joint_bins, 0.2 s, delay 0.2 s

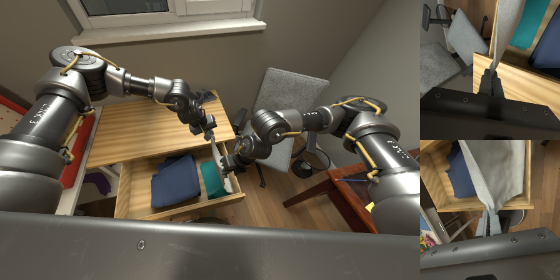R joints 78 23 -96 127 -67 -19 171, 361 -49 330, -1 36 -93, 30 -89 -35, 4. L joints 94 16 -114 101 -44 -15 5, 553 22 351, 28 -35 -89, -18 89 -41, 3. Torso joints 829. Base. Head 3 54. Camera 123 4 890, 58 3 -81, 5 -100 0

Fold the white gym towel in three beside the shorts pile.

124 122 124 122 132 123 126 4 124 132 125 131 132 121 123 10 128 128 128 128 128 128
